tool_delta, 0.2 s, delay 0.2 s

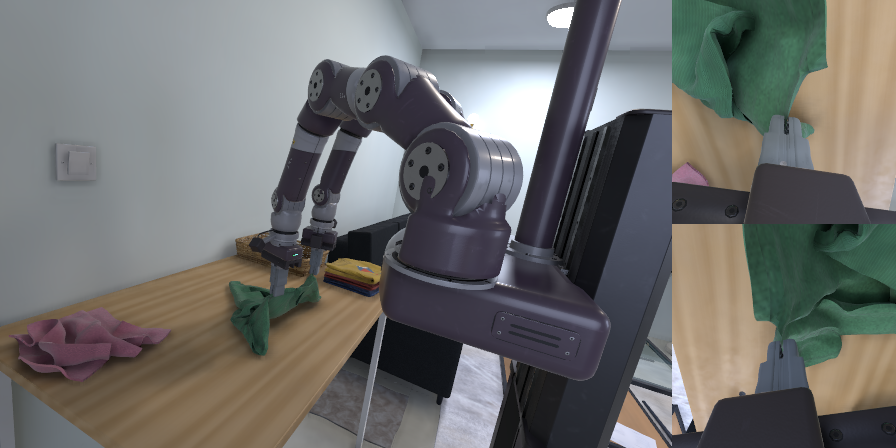R -16 327 913, -1 100 0, -98 -1 18, 1. L -98 333 748, -1 100 2, 74 2 -67, 2. Base. Camera 463, 3 19 98, 99 -14 0

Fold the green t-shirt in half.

R498506450498499523501 L499503442501501468501 B500500500
